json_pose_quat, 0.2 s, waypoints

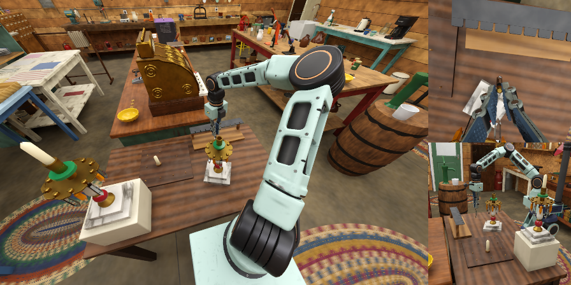R 544 -46 984, 1 0 -100, 41 -91 1, 12. Base. Camera -4 114 1522, 65 -18 -74, -27 -96 0
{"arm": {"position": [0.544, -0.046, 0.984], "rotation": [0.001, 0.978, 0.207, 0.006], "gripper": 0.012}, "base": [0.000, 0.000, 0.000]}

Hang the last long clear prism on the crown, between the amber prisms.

{"arm": {"position": [0.508, -0.082, 1.000], "rotation": [-0.001, 0.966, 0.258, 0.002], "gripper": 0.007}}
